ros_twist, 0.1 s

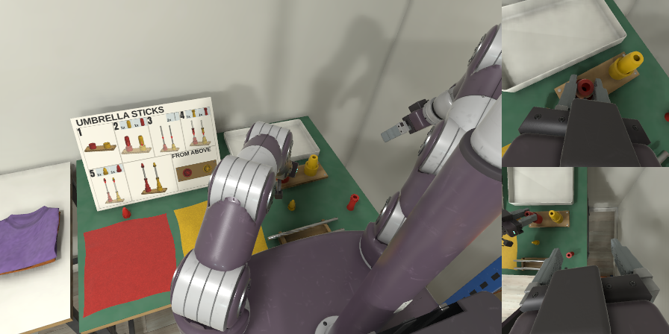R 390 -457 1051, 49 9 -87, 17 -99 0, 94. L 537 -188 831, 56 -43 -71, -62 -78 -1, 32. Base. Camera -156 227 1680, 63 -26 -74, -33 -94 5

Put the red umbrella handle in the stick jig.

right_twist: {linear: {x: 0.000, y: 0.000, z: 0.000}, angular: {x: 0.00, y: 0.00, z: 0.00}}
right_gripper: {position: 0.094}
left_twist: {linear: {x: 0.000, y: 0.000, z: 0.000}, angular: {x: 0.00, y: 0.00, z: 0.00}}
left_gripper: {position: 0.001}
cmd_vel: {linear: {x: 0.000, y: 0.000}, angular: {z: 0.00}}
